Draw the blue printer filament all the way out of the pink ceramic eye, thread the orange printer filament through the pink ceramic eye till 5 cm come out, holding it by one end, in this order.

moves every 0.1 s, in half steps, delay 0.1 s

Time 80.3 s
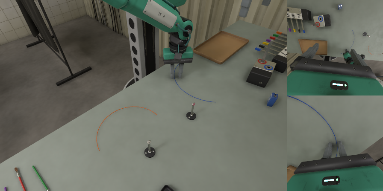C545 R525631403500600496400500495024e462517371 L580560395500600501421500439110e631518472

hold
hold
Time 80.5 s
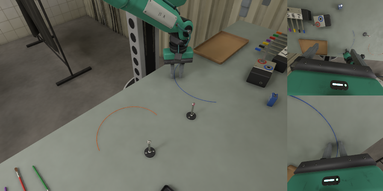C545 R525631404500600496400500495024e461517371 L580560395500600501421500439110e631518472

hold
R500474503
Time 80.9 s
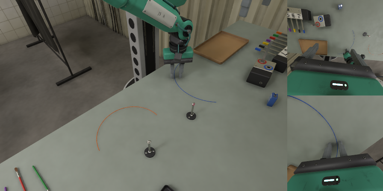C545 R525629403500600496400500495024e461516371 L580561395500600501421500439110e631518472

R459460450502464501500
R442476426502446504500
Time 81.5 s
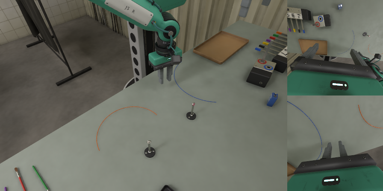C545 R510621384501600498414500450024e435511379 L580560395500600501421500439110e631518472

R428502408500432503500e430534522
R438514425500442503500
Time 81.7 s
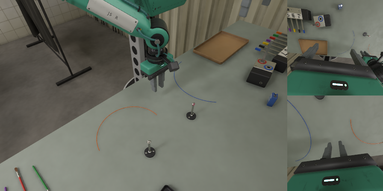C545 R502621374501600499429500430024e425514382 L580560395500600501421500439110e631518472

R454526443500456503500
R476534469500476503500
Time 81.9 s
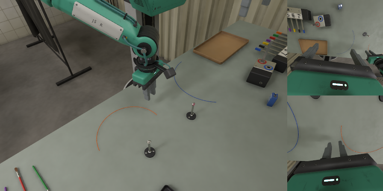C545 R496622365501600500446501416024e418517384 L580560395500600501421500439110e631518472

R492530491
R500518503499498502500
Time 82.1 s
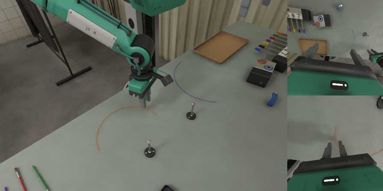C545 R493626361501600501454501411024e418519383 L580560395500600501421500439110e631518472

hold
R500498503
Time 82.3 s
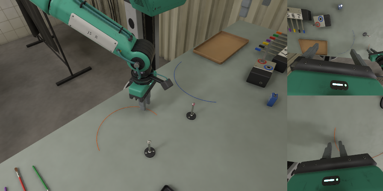C545 R492628361500600500455500411024e419520383 L580561395500600501421500439110e631518472

hold
hold
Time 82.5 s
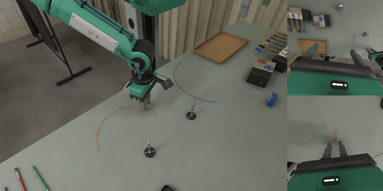C545 R492629361500600500455500411024e419520382 L580560395500600501421500439110e631518472

hold
R502500501500500500494
R502504501498502499500
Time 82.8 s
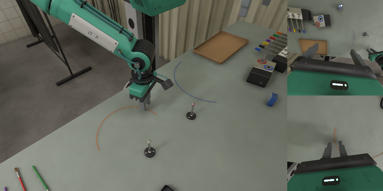C545 R492629361500600500455500411024e419520382 L580560395500600501421500439110e631518472

R502508501
R500510503
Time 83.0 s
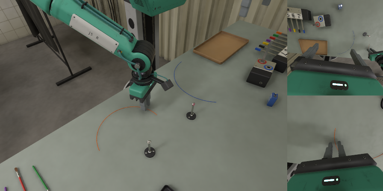C545 R493629361500600500455500411018e420520382 L580560395500600501421500439110e631518472

R502510501
R500508500
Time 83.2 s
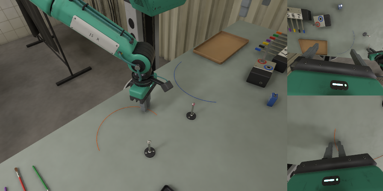C545 R493631361500600500454500411018e420520382 L580560395500600501421500439110e631518472

R499508502
R500498503
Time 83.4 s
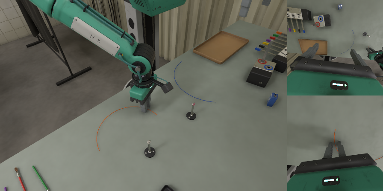C545 R493632361501600500455500411018e421520381 L580560395500600501421500439110e631518472

hold
hold
hold
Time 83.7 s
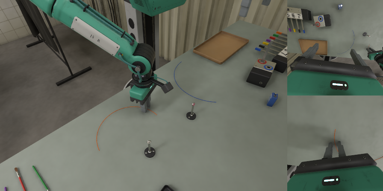C545 R493632361500600500454500411018e421520381 L580560395500600501421500439110e631518472

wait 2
R500498503500500500482
hold
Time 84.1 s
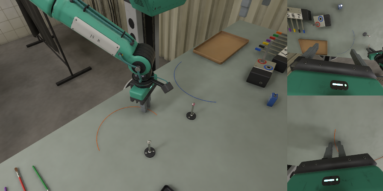C545 R493632361500600500454500411018e421520381 L580560395500600501421500439110e631518472

R499498502
R499490502
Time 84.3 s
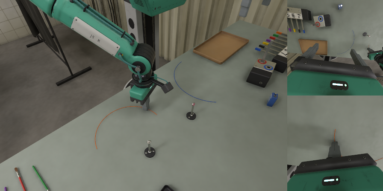C545 R493632361500600500455500411000e421520381 L580560395500600501421500439110e631518472

R497478503
R503464505
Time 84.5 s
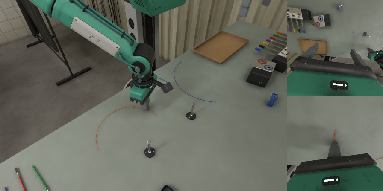C545 R493631361500600500454500411000e420520382 L580560395500600501421500439110e631518472

R510456506499502502500
R524456509
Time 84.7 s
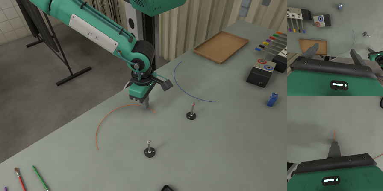C545 R493628361501600500454500411000e419520383 L580560395500600501421500439110e631518472

R539464512500506500500
R552472515502508501500
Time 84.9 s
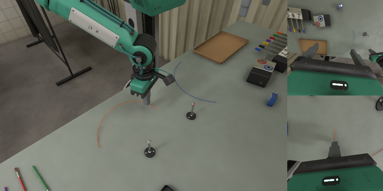C545 R495624361500600499454499411000e420517383 L580560395500600501421500439110e631518472

R560478516500508500500
R563478519500506500500
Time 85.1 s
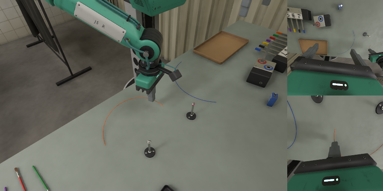C545 R500621363500600500451500413000e424515381 L580560395500600501421500439110e631518472

R564478520500506500500
R560480516500506500500
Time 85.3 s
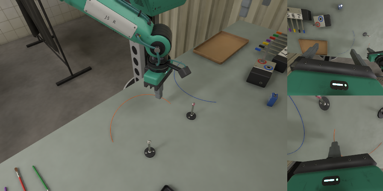C545 R507619364500600500449500414000e431512380 L580561395500600501421500439110e631518472

R553484508500506497500
R542488496500504497500
